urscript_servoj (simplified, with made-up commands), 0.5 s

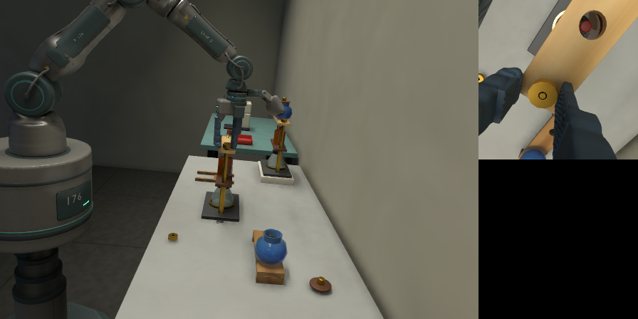R joints -27 34 92 0 54 81, 556 266 259, 0 0 -100, 80 59 -1, 38. Torso joints 179. Base. Camera 886 -836 557, -25 92 -29, 95 29 10
servoj([-0.4696, 0.5973, 1.6033, -0.0024, 0.9426, 1.4066])
rq_move(147)
set_torso([0.179])
set_base([0.000, 0.000, 0.0000])

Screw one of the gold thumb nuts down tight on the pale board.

servoj([-0.4892, 0.5746, 1.6450, 0.0022, 0.9235, 0.3451])
set_base([0.000, 0.000, 0.0001])
